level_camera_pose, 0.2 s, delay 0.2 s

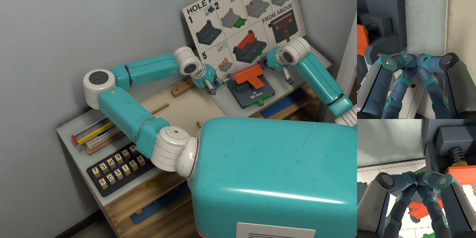R 203 1340 1123, -32 81 49, -86 -47 22, 5, tips 0 -9 123, 8 0 123, 0 9 123, -9 0 123. L 14 1348 1041, 43 88 20, -26 34 -90, 2, tips 0 8 122, 7 0 122, 0 -7 122, -9 0 122. Base. Camera 1415, -7 83 56, 100 9 0
R551835531468581549414453522005t500500500i500500500m500500500r500500500 L504837510543588520474534410002t500500500i500500500m500500500r500500500 B500500500

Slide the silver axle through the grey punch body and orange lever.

R549835530468581549414453522004i501500500 L510837513543588520473533410000t500499499i498500498m500503498r502500499
